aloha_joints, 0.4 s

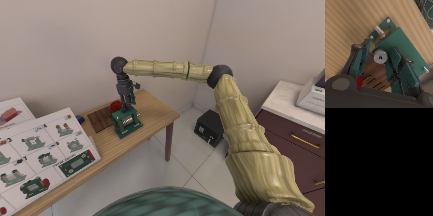R joints 100 24 92 100 101 94 -161, 696 61 943, -1 1 -100, -85 53 2, 42. Torso joints 503. Camera 133 -20 1360, 74 -17 -65, -23 -97 0
[1.742, 0.414, 1.601, 1.743, 1.756, 1.638, -2.816, 0.37, 0.503]

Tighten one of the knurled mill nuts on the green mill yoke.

[1.741, 0.414, 1.601, 1.742, 1.757, 1.637, -2.818, 0.12, 0.503]
